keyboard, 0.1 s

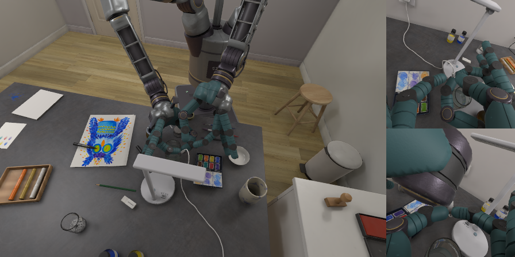R -5 611 359, 41 18 -90, -84 -32 -44, 5, tips 0 -19 208, 37 148 220, 0 14 210, -37 148 219. L 34 562 393, -42 54 -73, -90 -33 27, 20, tips 0 26 232, 37 -164 207, 0 -22 235, -37 -164 207. Camera 756, 5 78 62, 100 -6 0

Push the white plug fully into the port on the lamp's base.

R> x5 L> s1
